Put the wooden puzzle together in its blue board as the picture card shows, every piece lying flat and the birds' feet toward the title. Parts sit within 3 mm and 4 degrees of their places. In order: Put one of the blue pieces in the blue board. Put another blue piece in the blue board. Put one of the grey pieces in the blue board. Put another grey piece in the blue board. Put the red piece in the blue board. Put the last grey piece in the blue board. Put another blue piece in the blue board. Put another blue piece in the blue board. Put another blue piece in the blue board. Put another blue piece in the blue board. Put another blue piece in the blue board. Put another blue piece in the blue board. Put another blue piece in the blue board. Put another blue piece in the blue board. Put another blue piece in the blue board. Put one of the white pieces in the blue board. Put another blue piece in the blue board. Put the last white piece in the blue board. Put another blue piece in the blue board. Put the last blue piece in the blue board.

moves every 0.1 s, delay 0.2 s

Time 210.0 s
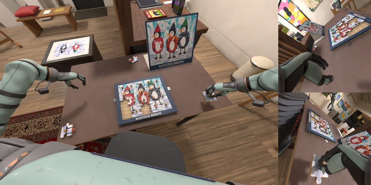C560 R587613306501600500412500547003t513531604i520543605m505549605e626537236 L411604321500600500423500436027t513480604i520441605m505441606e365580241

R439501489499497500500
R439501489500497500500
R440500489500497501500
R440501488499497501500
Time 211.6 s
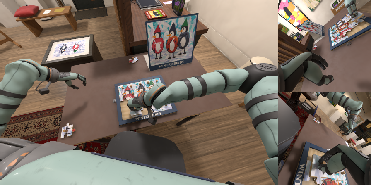C560 R486614288501600500405501531003t512531604i520543605m505549605e576559292 L412604321500600500423500436027t513480604i520441605m505441606e365580241

R489515496
R497519499
R499513500
R499505500
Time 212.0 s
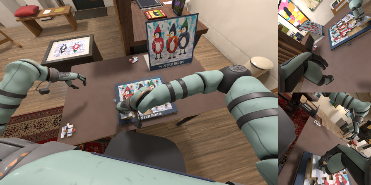C560 R475617286500600500404500530003t511531604i520543605m505549605e566563294 L412604321500600500423500436027t513480604i520441605m505441606e366580241

hold
hold
hold
Rt501508497m500493497
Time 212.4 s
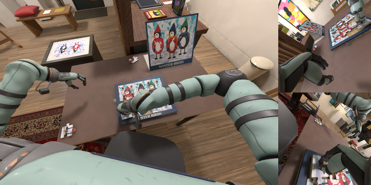C560 R475620286500600500404500529003t511531604i520543605m505549605e566566293 L412604321500600500423500436027t513480604i520441605m505441606e365580241

R499501500
R499502501
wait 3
R500503499500503503500
R500505500499506505500
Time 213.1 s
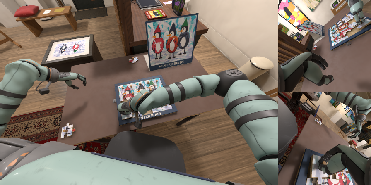C560 R475621286500600500404500529003t512531604i520543605m506549605e566566293 L412604321500600500423500436027t513480604i520441605m505441606e365580241

R500505500
R499505500500501501500
R498505500
R498505500
